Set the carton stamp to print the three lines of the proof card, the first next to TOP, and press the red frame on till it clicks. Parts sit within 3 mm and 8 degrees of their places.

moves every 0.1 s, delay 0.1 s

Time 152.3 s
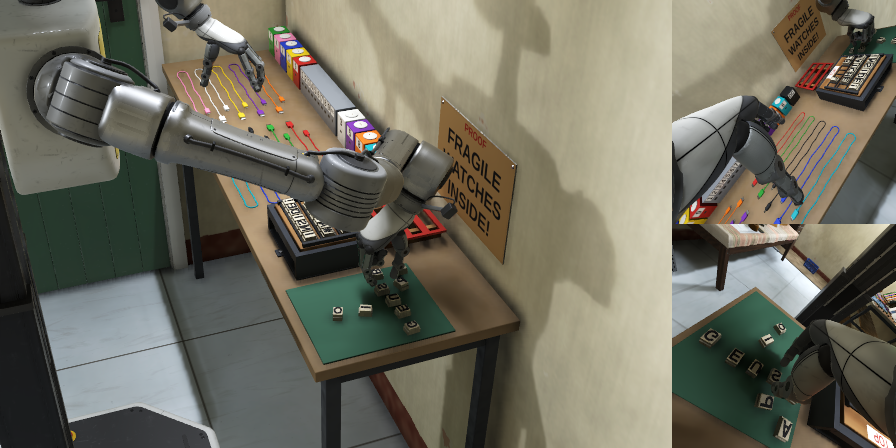C535 R520758579507600503408507461015t515528634i517573635m507547580r489544571e499674521 L437709691500600500400500508104t509510633i525388635m506387635r489387631e340619722

hold
R497502500500501500500
R496505500500502500500
R496512500
R498517499
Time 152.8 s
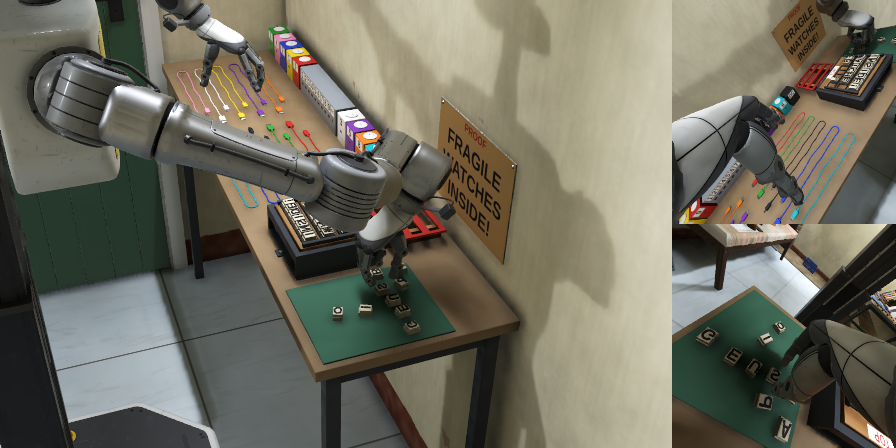C535 R519759579507600503408507462015t515528634i517573635m507547580r489544571e499674521 L437709691500600500400500508104t509510633i525388635m506387635r489387631e340619722

R499513499
R500505499
hold
hold
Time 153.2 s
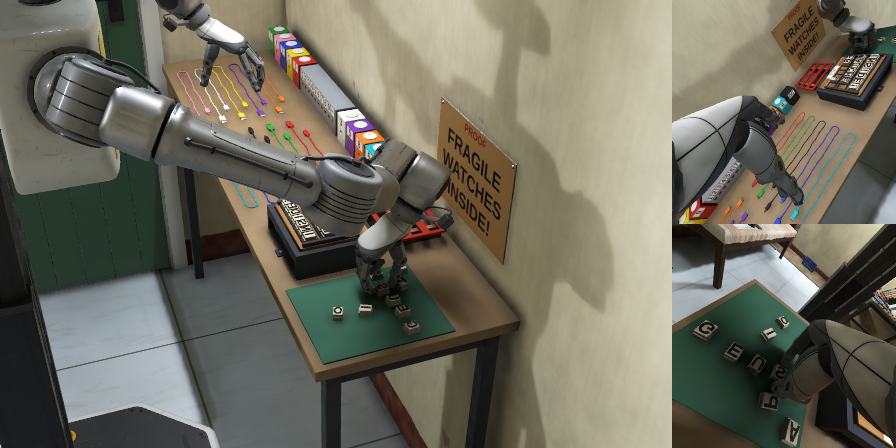C535 R519764579506600502408507462015t515528634i517573635m507547580r489544571e498677523 L437709691500600500400500508104t509510633i525388635m506387635r489387631e340619722

Rt501504500i500497500
Rt501505500i500496500
Rt501505500
Rt501504500i500495500
Rt500503499i500497499
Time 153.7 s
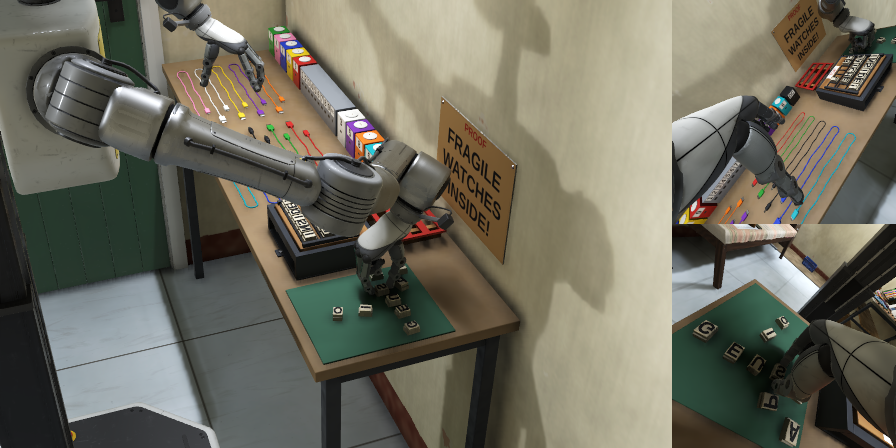C535 R518764579506600502408507462010t516532635i517571636m507547580r489544571e498677523 L437709691500600500400500508104t509510633i525388635m506387635r489387631e340619722

Rt501507498i501493498m500500497r500500498
Rt500508497i501492497r500500497
R499499499t501508498i501492498m500500496r500500497
R499498499t501508498m500500497r500500497
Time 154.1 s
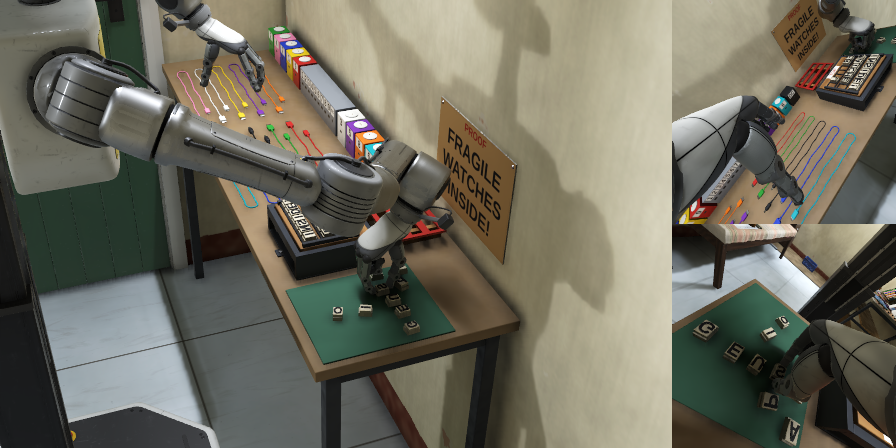C535 R519764579506600502408507462009t516533634i517570635m507547578r489544569e498677523 L437709691500600500400500508104t509510633i525388635m506387635r489387631e340619722

R499496499t501508498m500500497r500500497
R499491499t501508498m500500497r500500497
R498482500
R496474504500508500500t501508498m500500497r500501497
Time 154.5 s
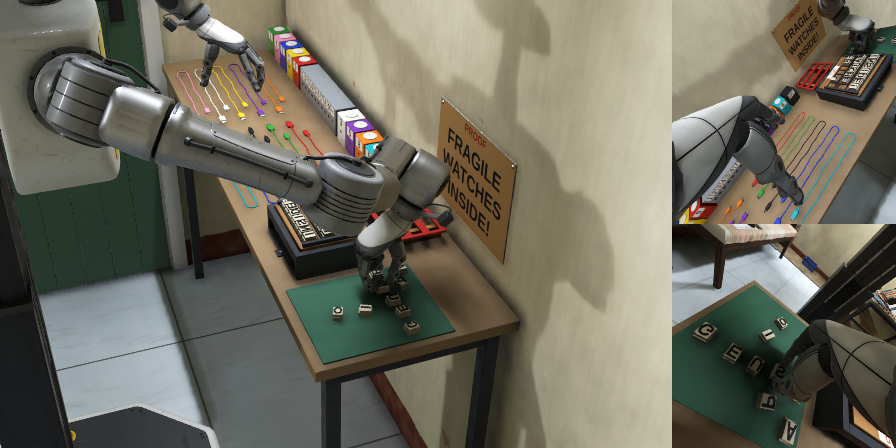C535 R518761579507600503408507462009t516533634i517570635m507547574r489544565e498676522 L437709691500600500400500508104t509510633i525388635m506387635r489387631e340619722

R493469508500523500500e505486488
R489469514500536500500t500508498m500500497r500501497e504488483
R487472518500545500500e501493477
R484477523501550501500t500508498m500501497r500501498e498498474
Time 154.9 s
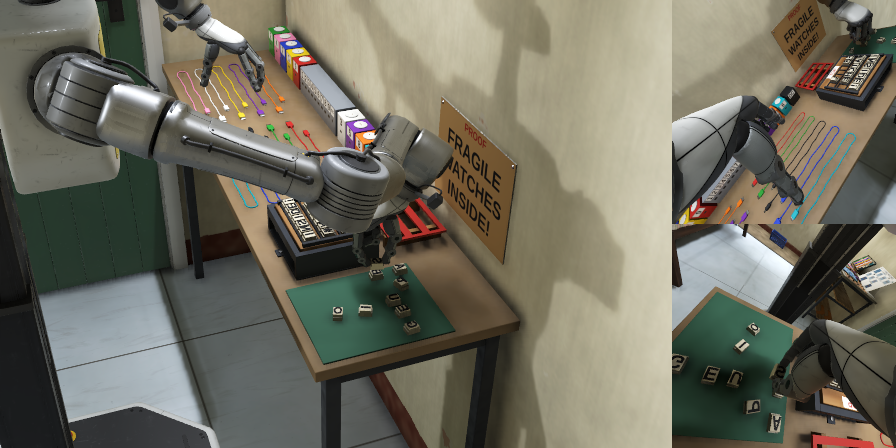C535 R516751583508600500401508489009t516533634i517570635m507547571r489545562e500671516 L437709691500600500400500508104t509510633i525388635m506387635r489387631e340619722

R482481525501551501500
R481485527501551501500
R480488528501551500500t500508498r499501500
R480491529502551500500t500508498
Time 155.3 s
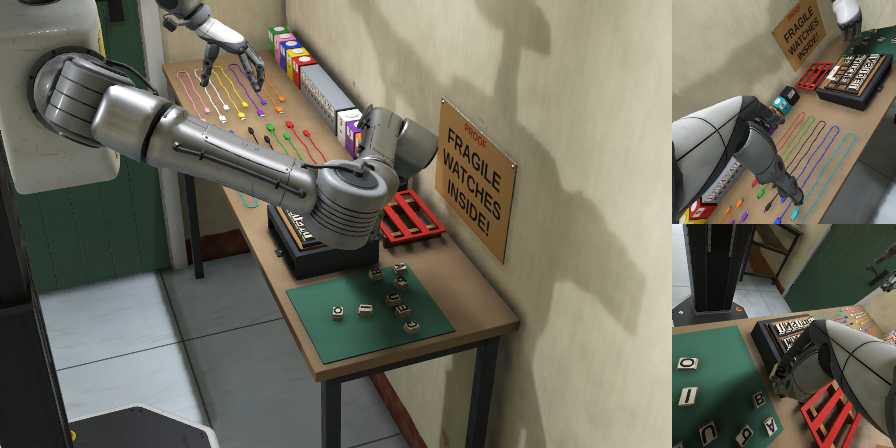C535 R508742595506600494423508564009t516533634i517570635m507548568r489546560e499671506 L437709691500600500400500508104t509510633i525388635m506387635r489387631e340619722

R479493529502551500500t500508498r500501500
R478495530502551500500t500508498
R478496530502550499500t500508498
R478497531502551499500t500508498
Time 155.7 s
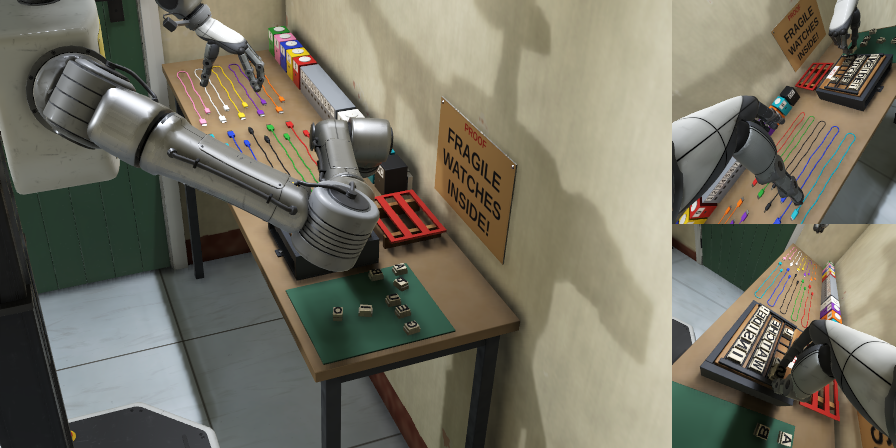C535 R501740605501600491475509596009t516533634i517570635m507548568r489547560e496676500 L437709691500600500400500508104t509510633i525388635m506387635r489387631e340619722

R478499531501551499500t500508498
R478500531501551499500t500508498
R479501531501551498500t500508498
R479502530500549498500t500508498
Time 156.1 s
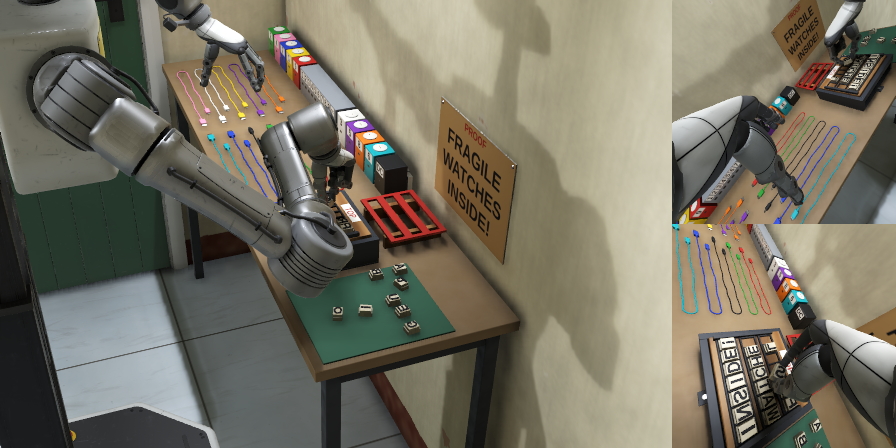C535 R492739620495600494553508585009t516533634i517570635m507548568r489547560e486696510 L437709691500600500400500508104t509510633i525388635m506387635r489387631e340619722

R478503530500544499500t500508498
R479503528500535499500t500508498
R482505524499525499500t500508498
R487504516499515498500t500508498
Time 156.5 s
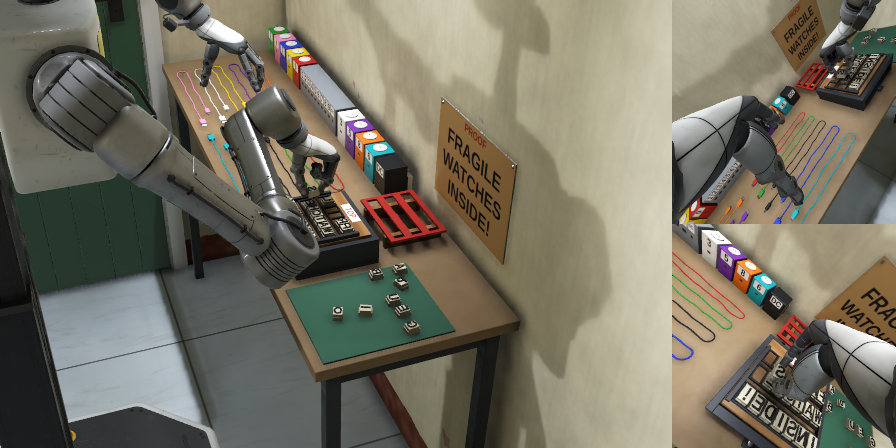C535 R483741632492600498590508543009t516533634i517570635m507548568r489547560e473711534 L437709691500600500400500508104t509510633i525388635m506387635r489387631e340619722

R493503507t500508498
R497502501t500508498
Rt500508498
Rt500508498
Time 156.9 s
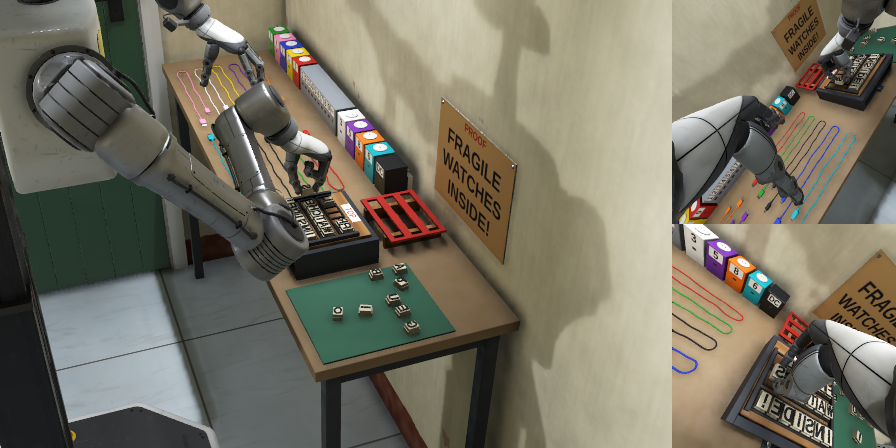C535 R481742635494600497594507535009t516533634i517570635m507548568r489547560e468713542 L437709691500600500400500508104t509510633i525388635m506387635r489387631e341619722

Rt500508498
Rt500508498
R500503498t500508498
R500510497500500501500t500508498
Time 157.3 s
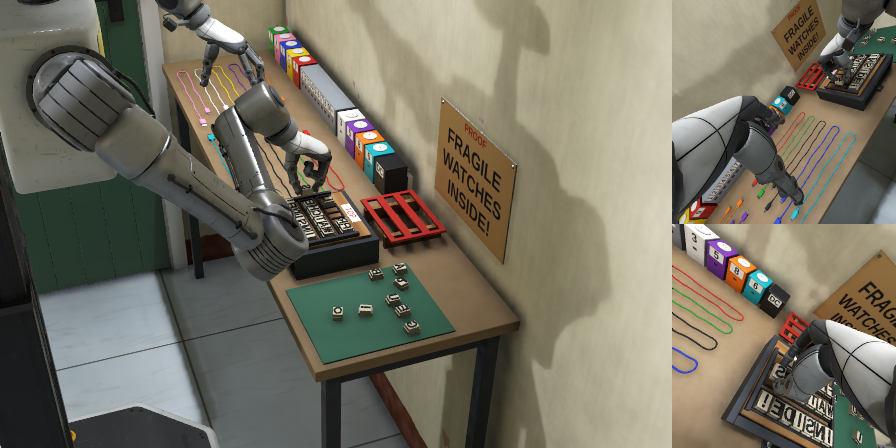C535 R481742635494600497593507535009t516533634i517570635m507548568r489547560e468713542 L437709691500600500400500508104t509510633i525388635m506387635r489387631e340619722

R500514496t500508498
R499514497t500508498
R499509498t500508498e501501498
Rt500508498
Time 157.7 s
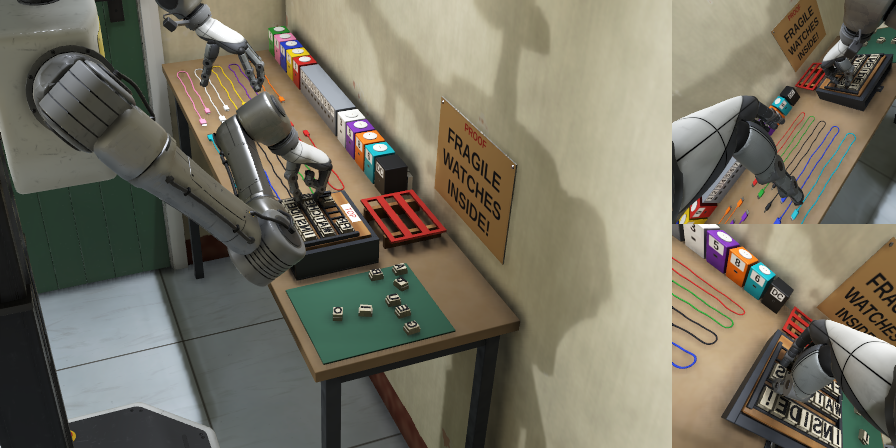C535 R481747634493600497593508535009t516533634i517570635m507548568r489547560e467714540 L437709691500600500400500508104t509510633i525388635m506387635r489387631e340619722

R499502499t500508498
Rt500508498
Rt500508498
Rt500504499i501496499
R500501499t500501500i500500501
Rt500499500i500501500
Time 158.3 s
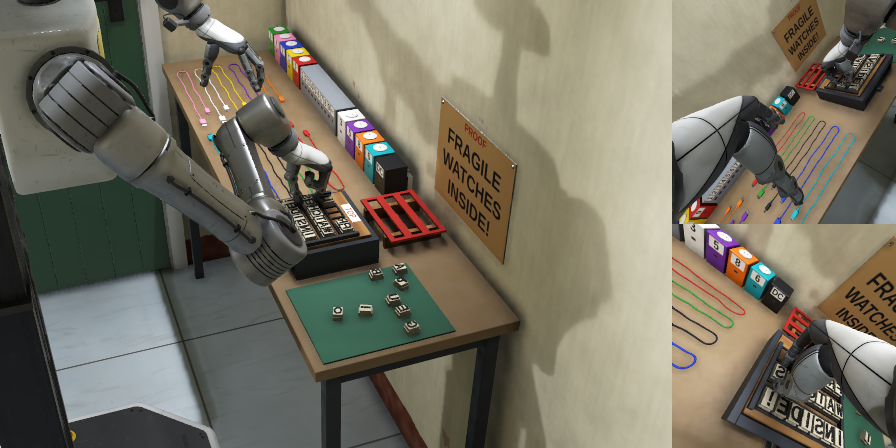C535 R481748635493600497593507535009t516533634i517569635m507548568r489547560e468714540 L437709691500600500400500508104t509510633i525388635m506387635r489387631e340619722

hold
Rt500499500i500502500
Rt500499500i500503500
Rt500498500i500505501
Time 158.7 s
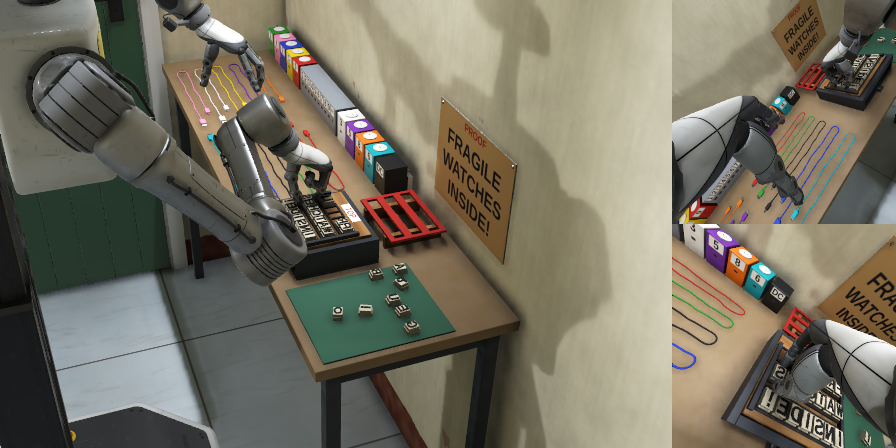C535 R481748635493600497593507535011t515531634i517569634m507548568r489547560e468714540 L437709691500600500400500508104t509510633i525388635m506387635r489387631e340619722

Rt500497500
Ri500506501
Rt499497500
Rt499496500i499507501
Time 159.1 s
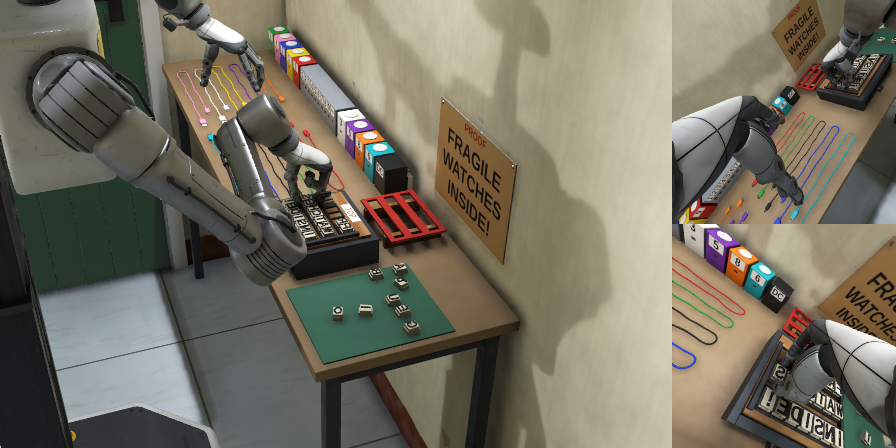C535 R481748635493600497593507535012t515531634i517570634m507548568r489547560e468714540 L437709691500600500400500508104t509510633i525388635m506387635r489387631e340619722

hold
Ri499508502
R500500499t499496501
R501495499i499509501
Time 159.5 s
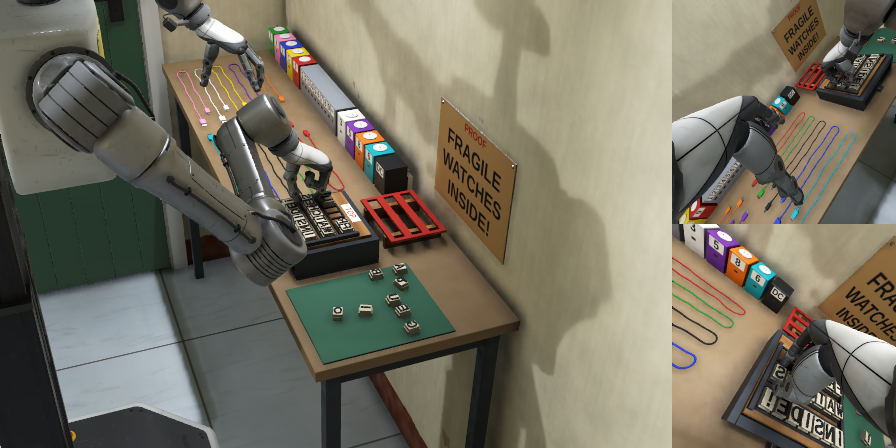C535 R481748635493600497593507535012t515530633i517570634m507548568r489547560e468714540 L437709691500600500400500508104t509510633i525388635m506387635r489387631e340619722

R502488498t499496501i499510501
R511482490
R526479477t500499500i500499500m500499504r500499503
R538484466t500501500i500495500m500499506r500497506e519489469
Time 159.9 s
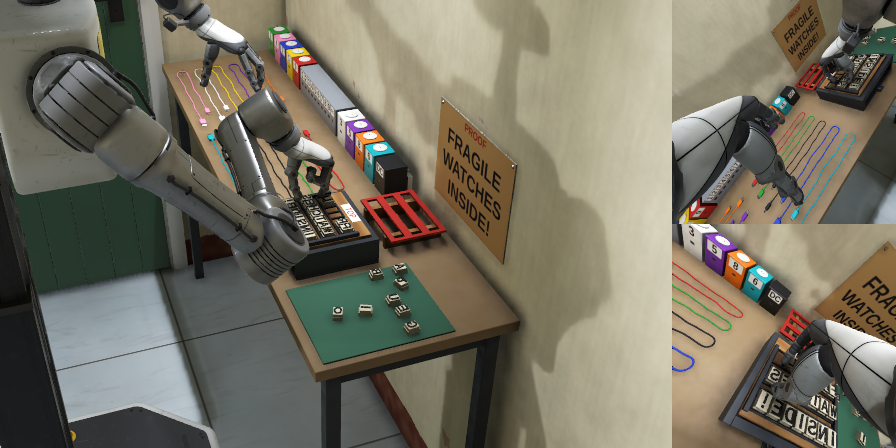C535 R483744634493600497593508535021t515527634i516579635m507548568r489547560e469713539 L437709691500600500400500508104t509510633i525388635m506387635r489387631e340619722

R543493461i500495500m500500506r500497507e518489463
R543501462m500500507r500499506e514490462
R543507463m500500502r500500505e510491463
R542511464m500500502r500500503e507492465
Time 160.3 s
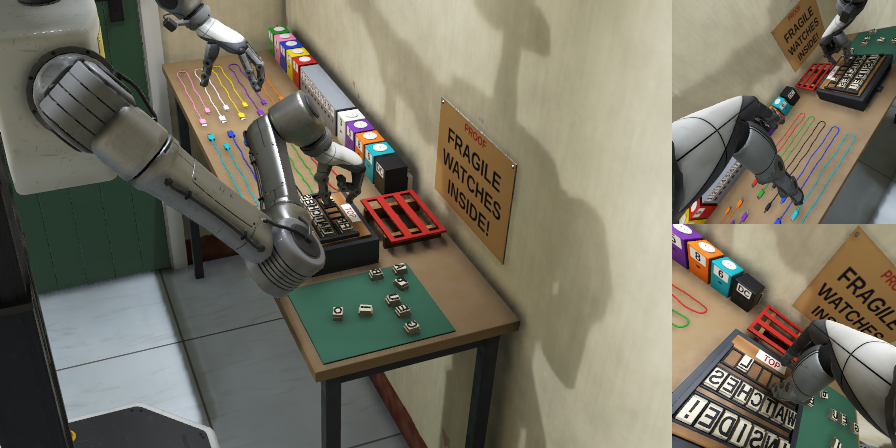C535 R498740621493600497593508535017t515527634i516575635m507547574r489544567e476709525 L437709691500600500400500508104t509510633i525388635m506387635r489387631e340619722

R541515464m500500502e505493466
R541518464501501499500e503493469
R540521465m499500502r500500501
R535524470m499500502
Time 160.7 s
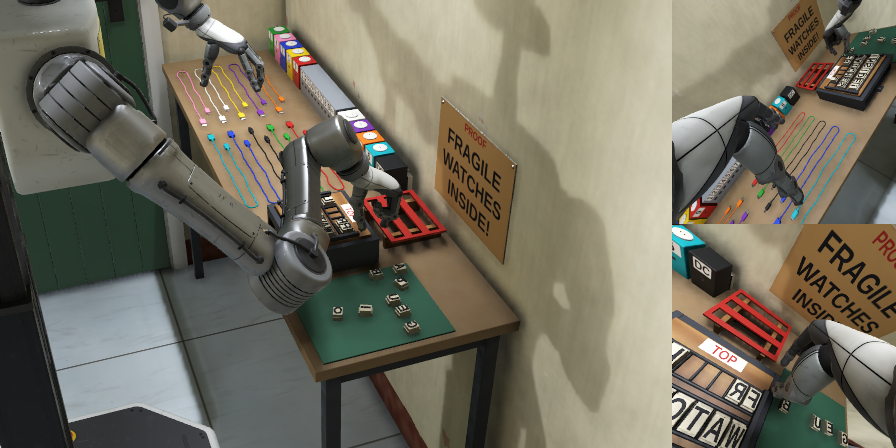C535 R517747605493600497593508535017t515528634i516574635m507547578r489544571e478706511 L437709691500600500400500508104t509510633i525388635m506387635r489387631e340619722

R526524477
R515520485
R506512493
R500505498
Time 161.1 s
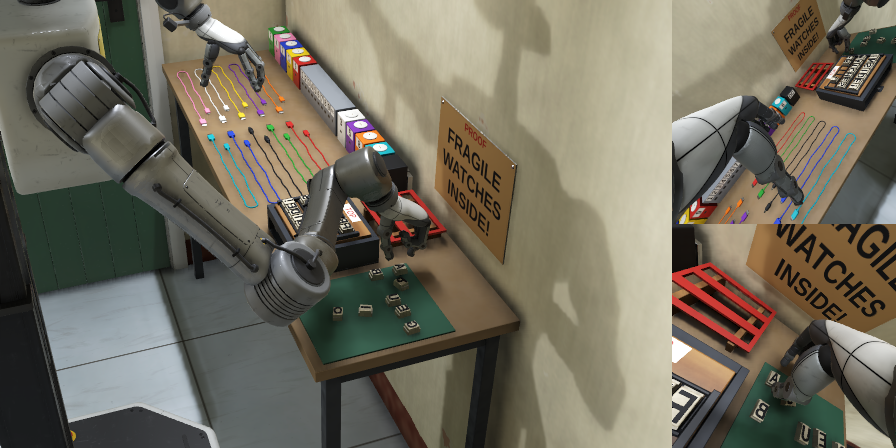C535 R529756595493600498594508535016t515528634i516574636m506547580r489544571e477705504 L437709691500600500400500508104t509510633i525388635m506387635r489387631e340619722

R499501500
hold
hold
hold
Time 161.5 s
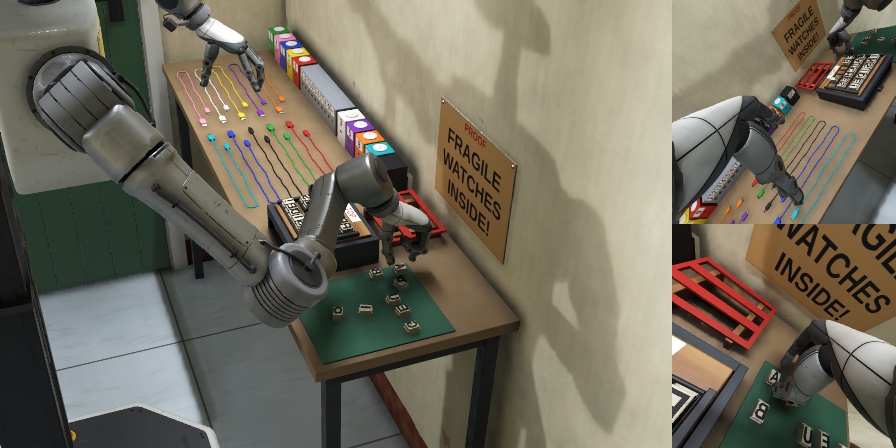C535 R529758595493600498594507534016t515528634i516574636m506547580r489544571e477706504 L437709691500600500400500508104t509510633i525388635m506387635r489387631e340619722

R499504499
R498510499
R498514498
R499513499
R499509499
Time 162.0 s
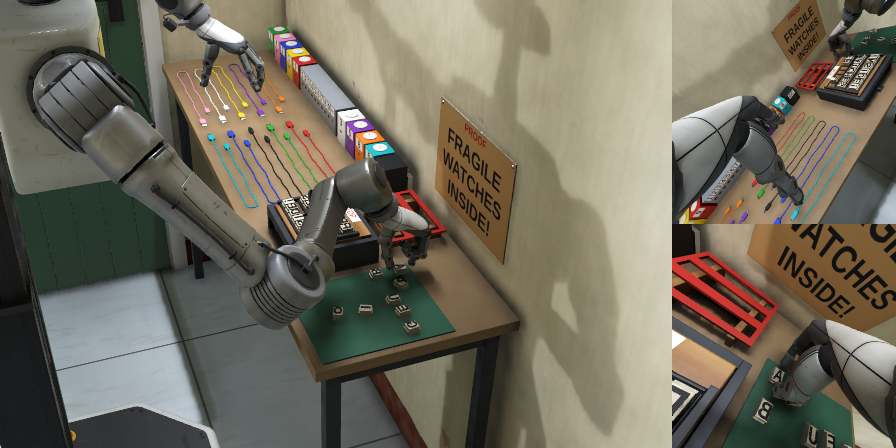C535 R529761595493600498594507534016t515528634i516574636m506547580r489544571e475707504 L437709691500600500400500508104t509510633i525388635m506387635r489387631e340619722

hold
hold
Rt501503500i500496500
Rt501505500i500495500
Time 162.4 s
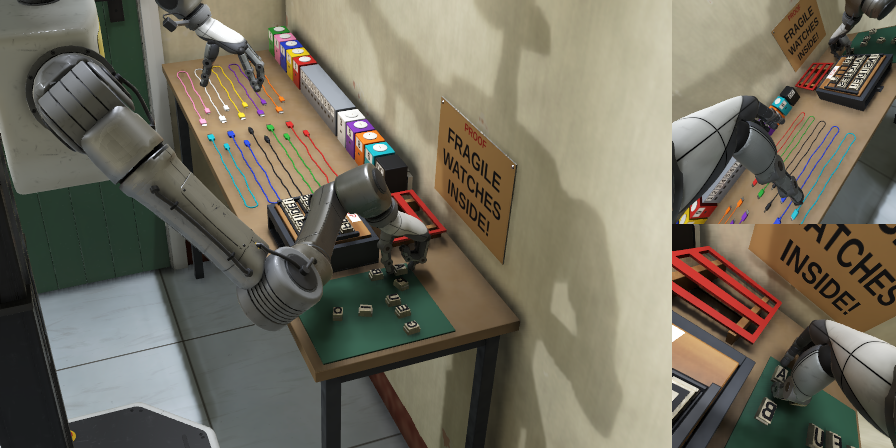C535 R529764595494600498594507534016t515528634i516574635m506547580r489544571e475708505 L437709691500600500400500508104t509510633i525388635m506387635r489387631e340619722

Ri500495500
Rt501504500i501494500
Rt501504500i501494500
Rt500501499i500496499
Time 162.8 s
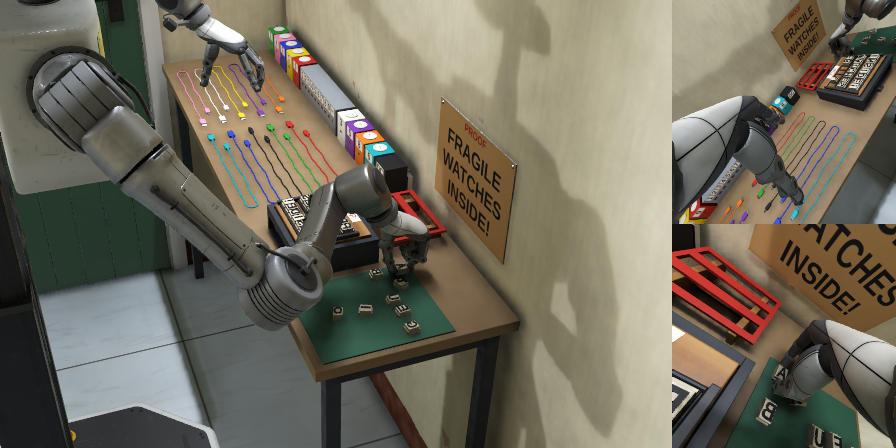C535 R529763595494600498594507534011t515532634i516572636m506547580r489544571e475708505 L437709691500600500400500508104t509510633i525388635m506387635r489387631e340619722

Rt500506498i500493497m500500498r500500498
Rt501509498i501491497m500500496r500500497
R499500498t501509498r500500497
R499499498t501509498m500500497r500500497
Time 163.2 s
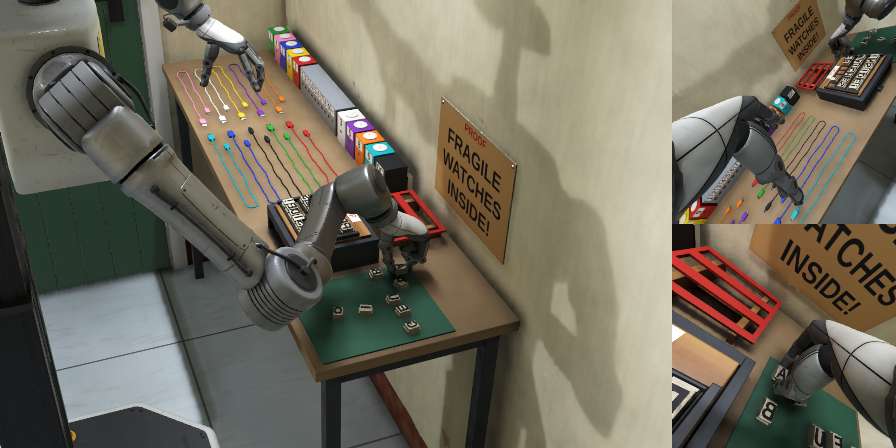C535 R529764595494600498594507534009t516532634i516569635m506547578r489544570e475708505 L437709691500600500400500508104t509510633i525388635m506387635r489387631e340619722

R500498498t501508498m500500497r500500497
R500497498t501508498m500500497r500500497
R499491499t501508498m500500497r500500497
R498482500t501508498m500500497r500501497e508492499
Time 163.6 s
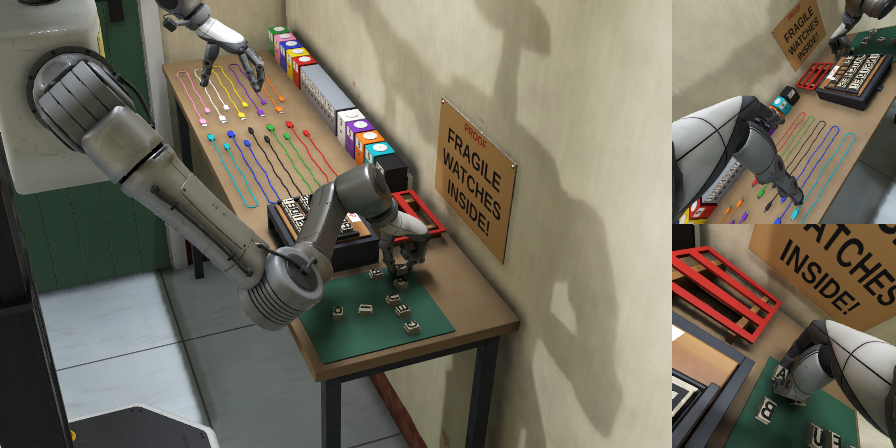C535 R529763595493600498594507534009t516532634i517569635m507547574r489544566e475708504 L437709691500600500400500508104t509510633i525388635m506387635r489387631e340619722

R492470505
R482460512t501508498m500500497r500501497
R472459520
R463466526
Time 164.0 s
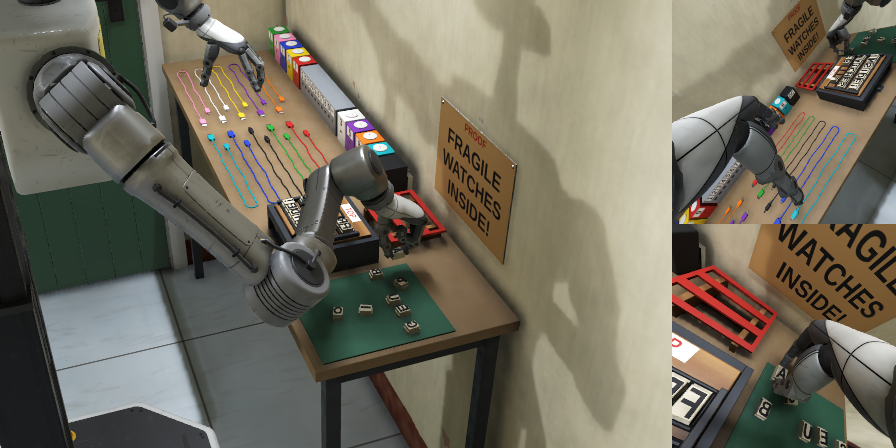C535 R527755597494600498594507534009t516532634i517569635m507547571r489545563e478705504 L437709691500600500400500508104t509510633i525388635m506387635r489387631e340619722

R457475531499499500500t501508498m500501498r500502499e502504529
R454484533e499506533
R456492531
R462498527
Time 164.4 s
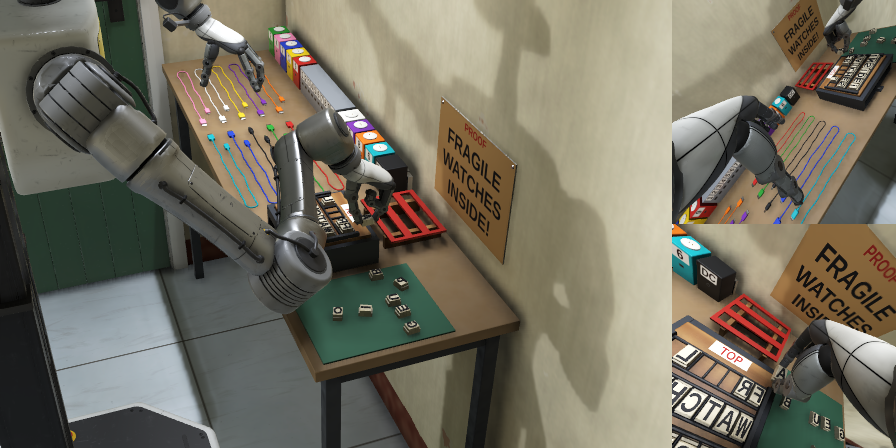C535 R510742609494600498594506535010t516532634i517569635m507548568r489547560e478707515 L437709691500600500400500508104t509510633i525388635m506387635r489387631e340619722

R473501519
R487502508
R496502501
hold
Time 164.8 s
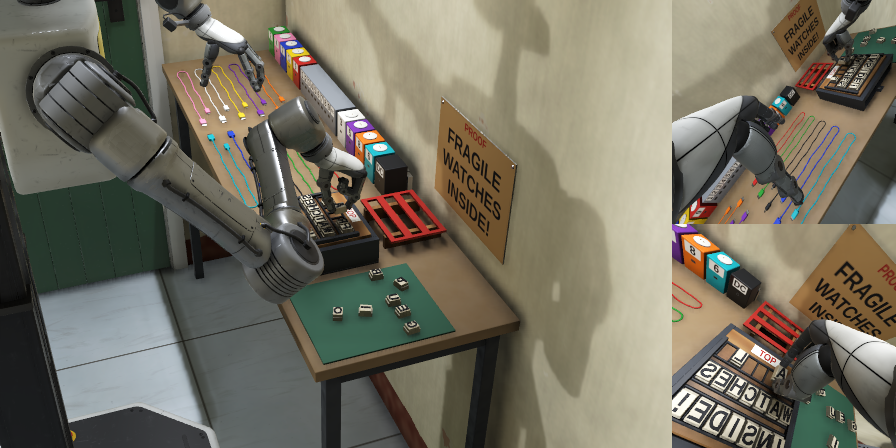C535 R498742618494600497593507535010t516532634i517569635m507548568r489547560e475710523 L437709691500600500400500508104t509510633i525388635m506387635r489387631e340619722

hold
hold
hold
R499506499500500501500
R499513500500501501500
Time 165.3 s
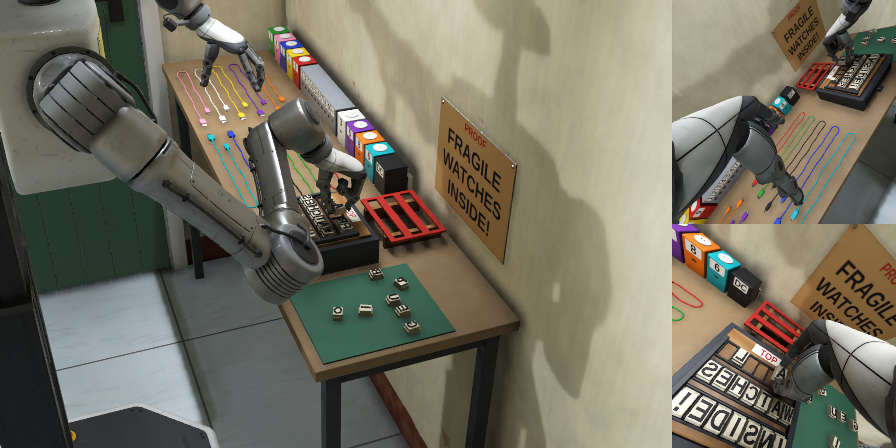C535 R498742618494600497593507535010t516532634i517569635m507548568r489547560e475710523 L437709691500600500400500508104t509510633i525388635m506387635r489387631e340619722

R499515500500501501500
R500511499
R500506498
hold
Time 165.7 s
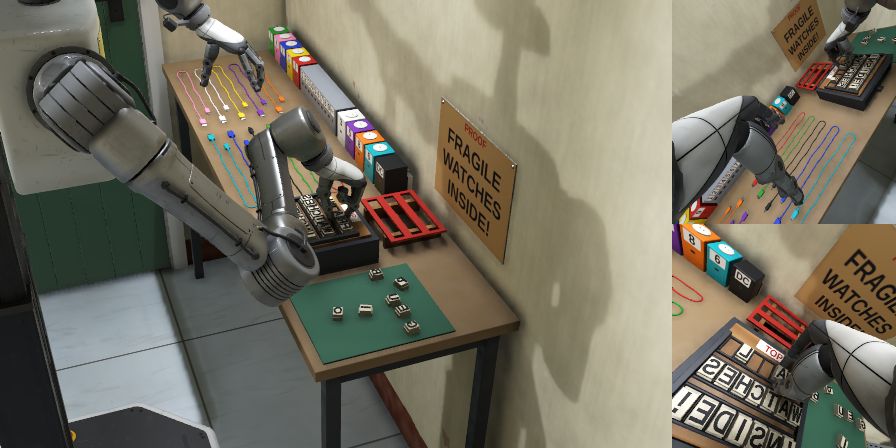C535 R498748618492600497594508534010t516532634i517569635m507548568r489547560e473712523 L437709691500600500400500508104t509510633i525388635m506387635r489387631e340619722

hold
hold
Ri501494499m500501500
Rt500504499i500497499
Rt500501500i500501500m500499500
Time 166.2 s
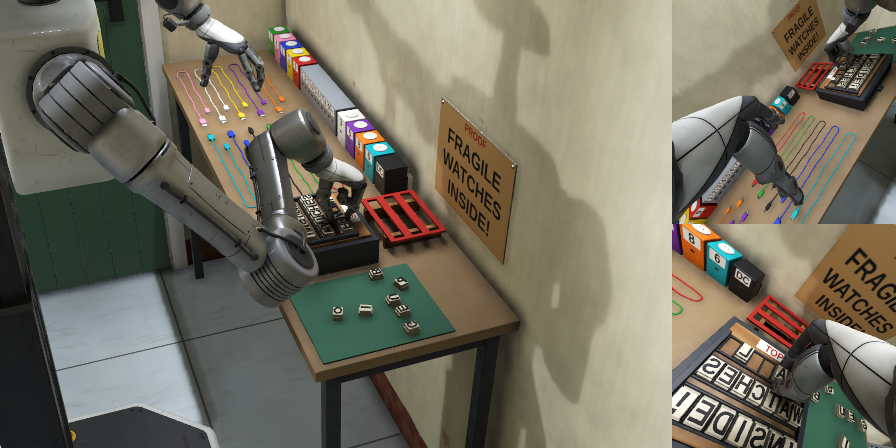C535 R498748618492600497594508534010t516532634i517569635m507548567r489547560e473712523 L437709691500600500400500508104t509510633i525388635m506387635r489387631e340619722

Rt500499500m500499500
R500500499i500501500
Rt500499500i500501500
Rt500498500i500502500
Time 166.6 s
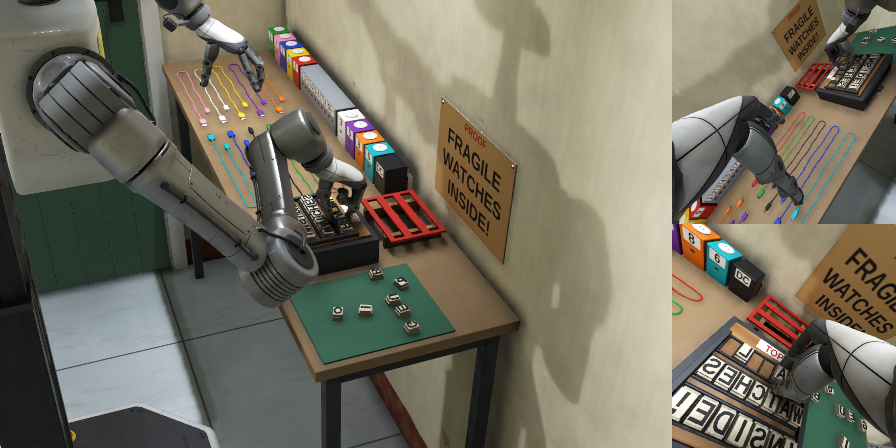C535 R498748618492600497594508534011t515531634i516570635m507548567r489547560e473712523 L437709691500600500400500508104t509510633i525388635m506387635r489387631e340619722

Rt500498500i500503500
Rt500497500
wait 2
Rt500497500
R500499499
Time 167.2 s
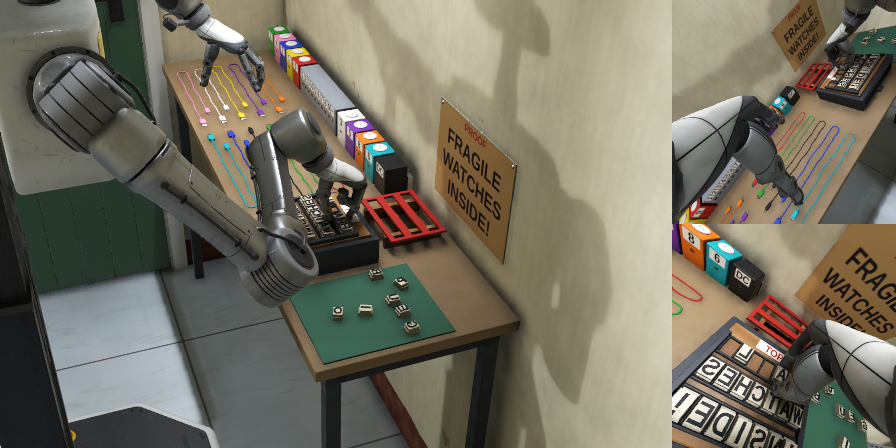C535 R498748618492600497594508534014t515529634i517572635m507548567r489547560e473712523 L437709691500600500400500508104t509510633i525388635m506387635r489387631e340619722

R500494498
R501485497e507493500
R506478485t500501500m500499513r500496511e510490489
R515476468500499500500t500506499i500495499m500499511r500497509e511488473
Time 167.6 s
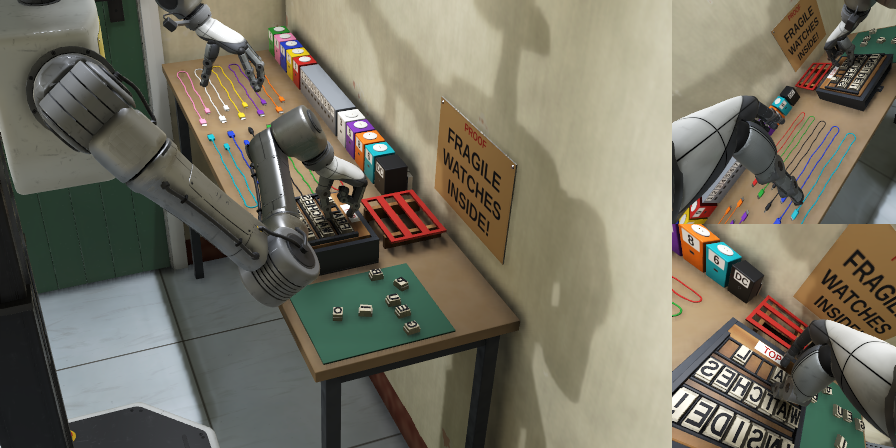C535 R499746618492600497594508534017t515527634i516573635m507548567r489547560e474711523 L437709691500600500400500508104t509510633i525388635m506387635r489387631e340619722

R521483455500498500500t500502500i500499500m500500510r500498508e508489458
R524493448500498500500t500505499i500496499m500501501r500500501e504489451
R525503447500498500500t500497501i500502501m500501502r500500502e499490448
R525508448500498500500e496489449
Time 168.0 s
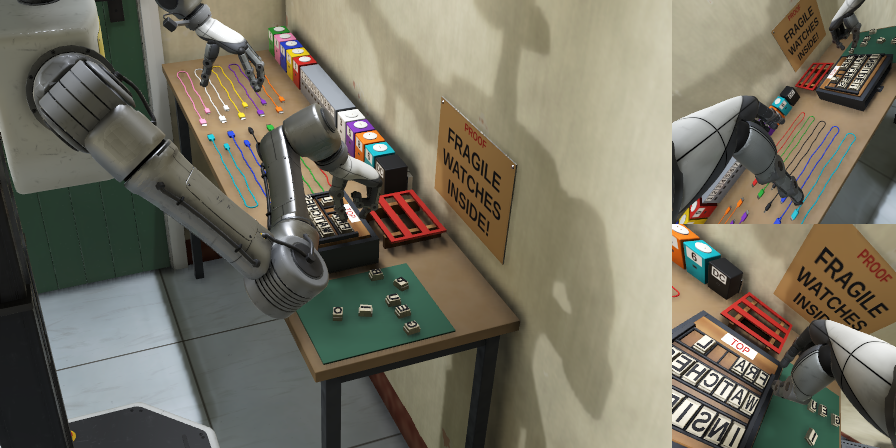C535 R506739602493600497593508536012t515531633i517571635m507547579r489544570e477707508 L437709691500600500400500508104t509510633i525388635m506387635r489387631e340619722

R524512449500498500500e493489451
R524515449500498500500e490488453
R524516449500498499500e488487456
R524517450501498499500e488486459
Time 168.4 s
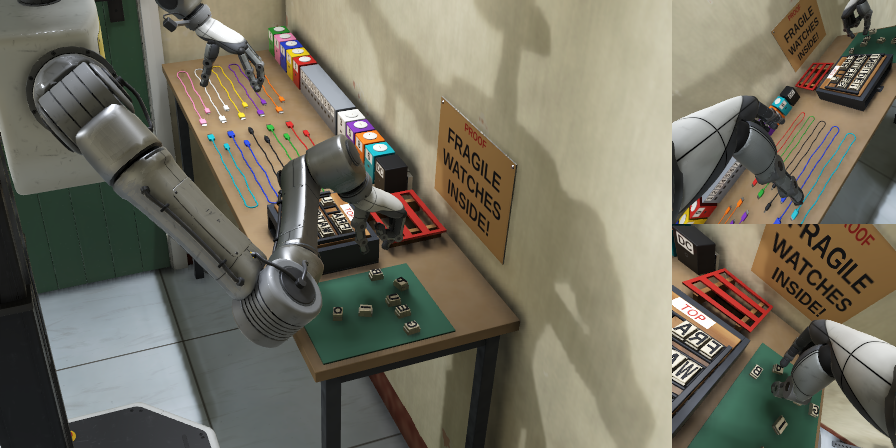C535 R517744581493600497592508539016t515528634i517573636m507547580r489544571e474702487 L437709691500600500400500508104t509510633i525388635m506387635r489387631e340619722

R523519450501498499500
R523521450500498500500
R521520455
R517517463
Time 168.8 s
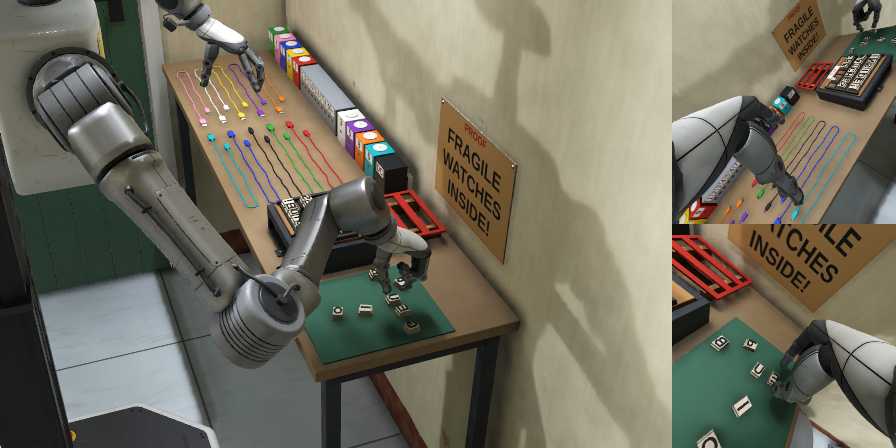C535 R527752561493600497590507542016t515528634i517573636m507547580r489544571e469696471 L437709691500600500400500508104t509510633i525388635m506387635r489387631e340619722

R511513475500500499500
R505507488
R501502497
R499500500
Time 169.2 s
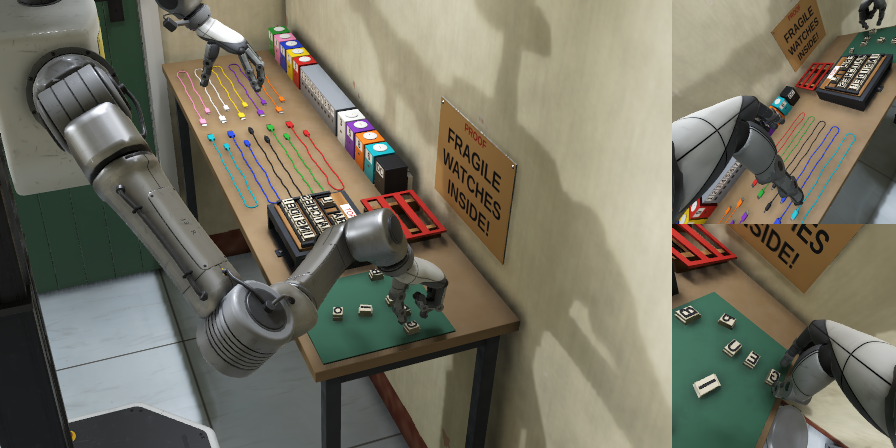C535 R532758550493600497590507542016t515528634i517573636m507547580r489544571e466694466 L437709691500600500400500508104t509510633i525388635m506387635r489387631e340619722

hold
hold
hold
R499504499
R499510499
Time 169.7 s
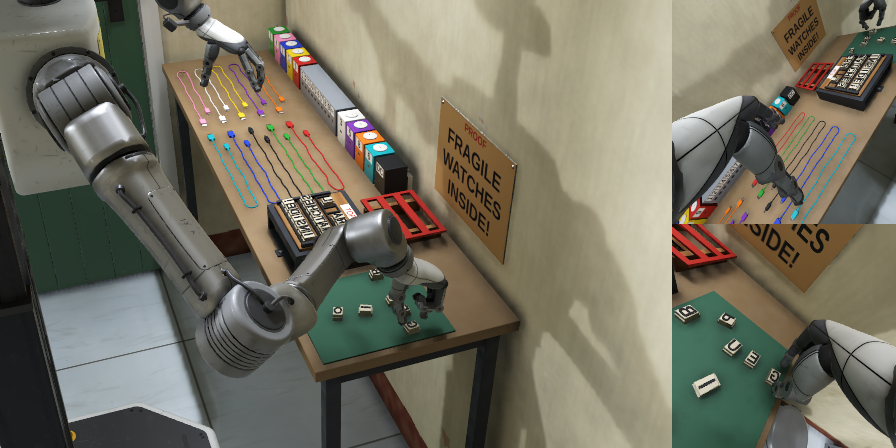C535 R532758550494600497590507542016t515528634i517573636m507547580r489544571e466695466 L437709691500600500400500508104t509510633i525388635m506387635r489387631e340619722

R499514500
R499513500
R499509499
hold
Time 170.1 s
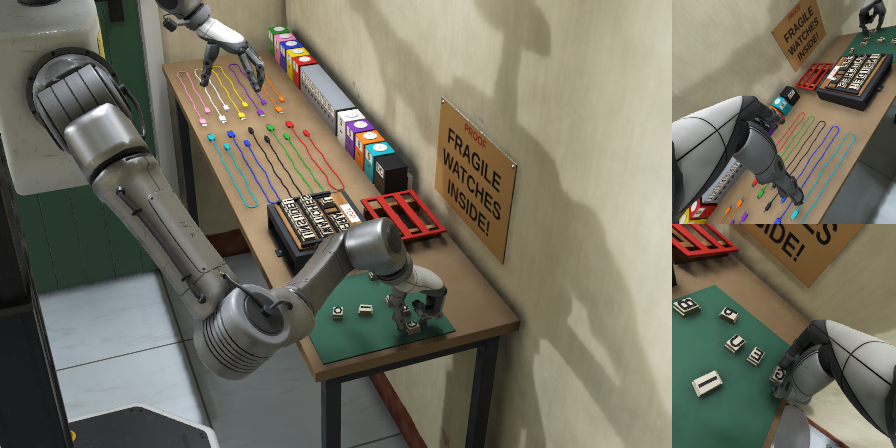C535 R532763550494600497590507542016t515528634i517573636m507547580r489544571e464697467 L437709691500600500400500508104t509510633i525388635m506387635r489387631e340619722

hold
Rt500503500i499498500
Rt501506500i500495500
Ri500495500
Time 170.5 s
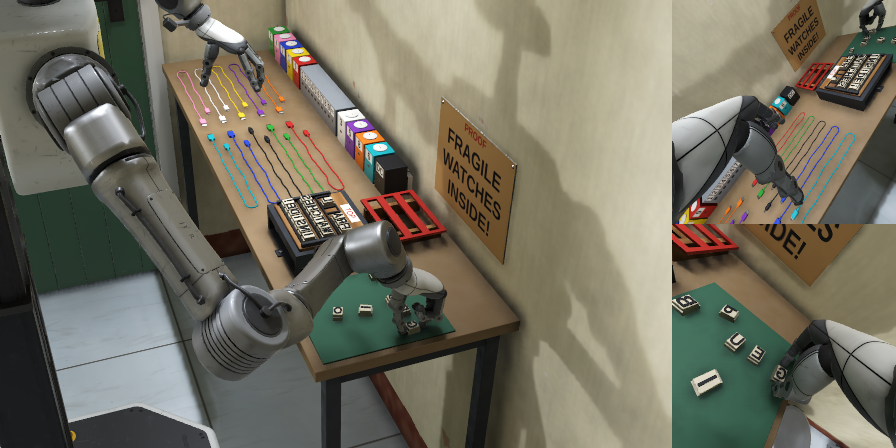C535 R532764550494600497590507542014t515529634i516572636m507547580r489544571e464698467 L437709691500600500400500508104t509510633i525388635m506387635r489387631e340619722

Rt501505500i501494500
Rt500503499i500496499
Rt500507498i501492498m500500497r500500498
R498501499t500509497i501490497r500500497
R498500499t501510497m500500496r500500497
R498499499t501509498m500500497r500500497
